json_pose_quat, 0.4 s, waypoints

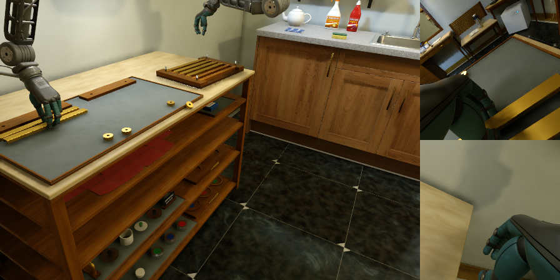R 364 -292 974, 0 0 -100, 100 0 0, 26, tips 15 27 124, 24 67 125, 6 67 125, -10 40 66. L -22 678 847, -1 1 -100, 95 30 -1, 17, tips 14 -30 124, 24 -62 126, 6 -62 125, -10 -41 61. Base. Camera -983 887 1295, 62 -60 -50, -67 -74 5
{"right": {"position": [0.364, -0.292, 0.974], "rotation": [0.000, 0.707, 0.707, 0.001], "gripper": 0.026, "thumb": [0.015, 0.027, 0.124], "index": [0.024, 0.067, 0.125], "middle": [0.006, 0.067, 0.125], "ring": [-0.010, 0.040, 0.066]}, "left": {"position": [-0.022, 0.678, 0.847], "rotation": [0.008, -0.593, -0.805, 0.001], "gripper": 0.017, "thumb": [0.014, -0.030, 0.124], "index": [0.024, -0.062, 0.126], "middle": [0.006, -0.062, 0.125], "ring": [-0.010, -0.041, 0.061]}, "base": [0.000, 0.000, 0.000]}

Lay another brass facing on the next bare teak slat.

{"right": {"index": [0.024, 0.067, 0.126], "middle": [0.006, 0.067, 0.126]}, "left": {"position": [-0.018, 0.643, 0.905], "rotation": [0.009, -0.592, -0.806, 0.001], "gripper": 0.003, "thumb": [0.016, -0.044, 0.120], "index": [0.023, -0.054, 0.124], "middle": [0.006, -0.057, 0.123], "ring": [-0.010, -0.041, 0.058]}}
